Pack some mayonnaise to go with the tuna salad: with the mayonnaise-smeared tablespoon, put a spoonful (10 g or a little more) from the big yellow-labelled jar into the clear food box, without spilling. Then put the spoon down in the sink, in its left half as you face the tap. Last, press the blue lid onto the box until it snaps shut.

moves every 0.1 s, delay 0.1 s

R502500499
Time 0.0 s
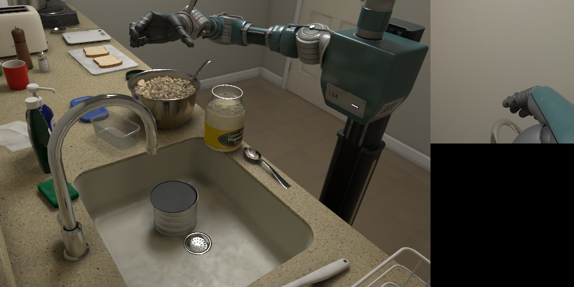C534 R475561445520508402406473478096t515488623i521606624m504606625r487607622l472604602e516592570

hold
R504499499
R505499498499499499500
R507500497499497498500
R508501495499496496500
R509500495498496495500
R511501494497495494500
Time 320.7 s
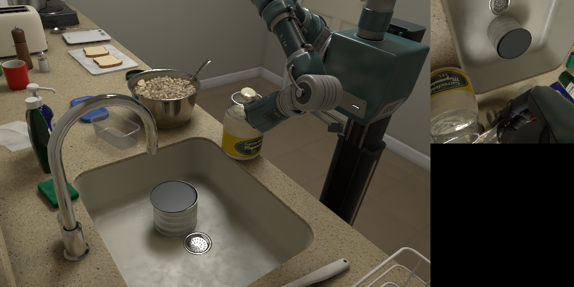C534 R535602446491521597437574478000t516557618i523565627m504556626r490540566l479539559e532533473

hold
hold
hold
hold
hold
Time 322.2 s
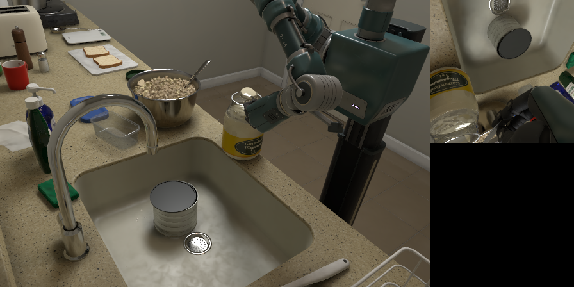C534 R535602446491521597437574478000t516557618i523565627m504556626r490540566l479539559e532533473

hold
hold
hold
hold
hold
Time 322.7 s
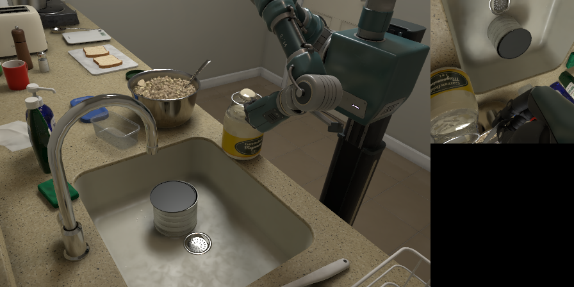C534 R535602446491521597437574478000t516557618i523565627m504556626r490540566l479539559e532533473

hold
hold
hold
hold
hold
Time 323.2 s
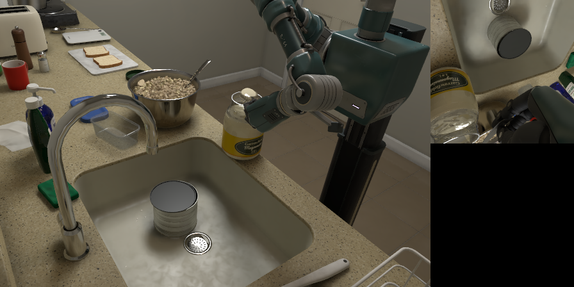C534 R535602446491521597437574478000t516557618i523565627m504556626r490540566l479539559e532533473

hold
hold
hold
hold
hold
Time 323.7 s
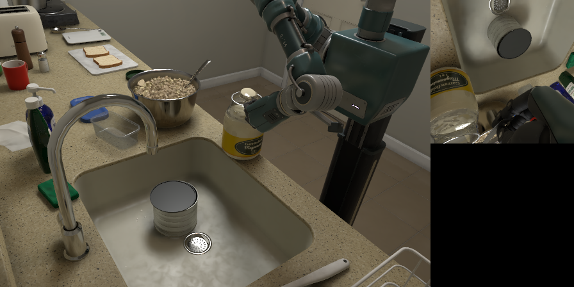C534 R535602446491521597437574478000t516557618i523565627m504556626r490540566l479539559e532533473

hold
hold
hold
hold
hold
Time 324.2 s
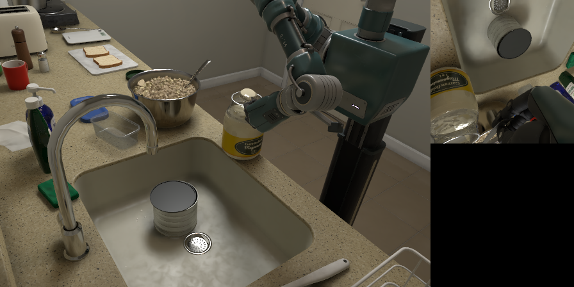C534 R535602446491521597437574478000t516557618i523565627m504556626r490540566l479539559e532533473

hold
hold
hold
hold
hold
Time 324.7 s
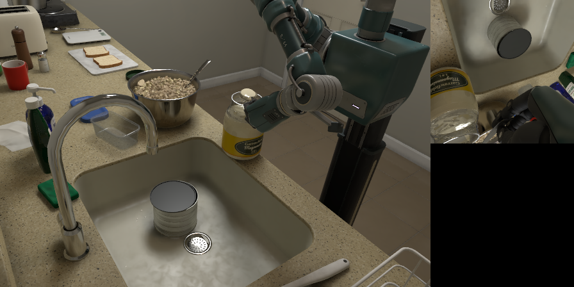C534 R535602446491521597437574478000t516557618i523565627m504556626r490540566l479539559e532533473

hold
hold
hold
hold
hold
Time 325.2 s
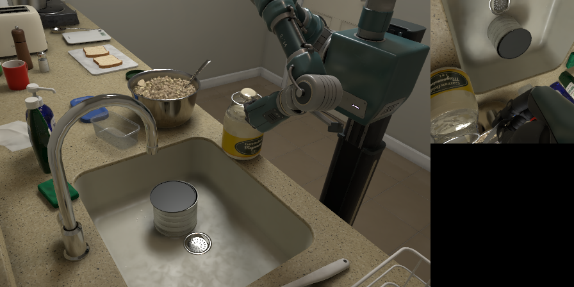C534 R535602446491521597437574478000t516557618i523565627m504556626r490540566l479539559e532533473

hold
hold
hold
hold
hold
